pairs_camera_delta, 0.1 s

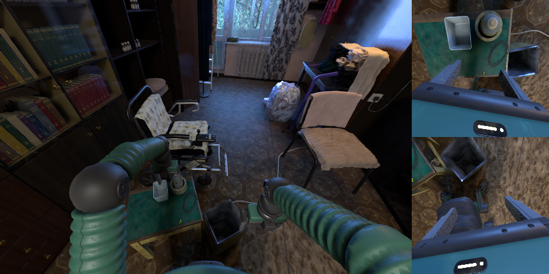R 191 337 559, 0 75 66, 100 0 0, 110. L -185 229 761, 0 76 65, 100 0 0, 88. Base. Head 0 41. Camera 1360, 0 -75 -66

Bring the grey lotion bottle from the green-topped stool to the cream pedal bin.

R: position x=+0 y=+0 z=+0 rotation rx=-0.1 ry=+0.0 rz=+0.0 | L: position x=+1 y=-27 z=+50 rotation rx=+0.8 ry=+0.0 rz=+0.0 | base forward=+0 left=+0 turn_left=+0.0 | head pan=+0.1 tilt=+0.0
